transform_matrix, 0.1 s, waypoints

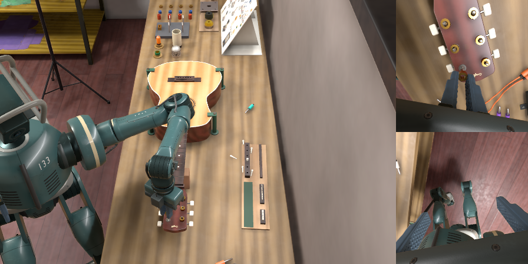R 324 -140 1132, 0 0 -100, 0 -100 0, 110. L 376 339 932, 0 0 -100, 88 47 0, 13. Base. Camera 1218 14 2132, -64 34 -69, 48 88 -2
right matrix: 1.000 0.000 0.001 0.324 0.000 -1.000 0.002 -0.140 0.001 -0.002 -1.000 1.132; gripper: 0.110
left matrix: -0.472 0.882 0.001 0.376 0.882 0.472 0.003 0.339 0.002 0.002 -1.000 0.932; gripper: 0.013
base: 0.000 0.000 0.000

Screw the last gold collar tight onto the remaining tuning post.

right matrix: 1.000 0.000 0.000 0.324 0.000 -1.000 0.002 -0.140 0.000 -0.002 -1.000 1.132
left matrix: -0.460 0.888 0.002 0.376 0.888 0.460 -0.001 0.338 -0.002 0.001 -1.000 0.917; gripper: 0.008
base: 0.000 0.000 -0.001
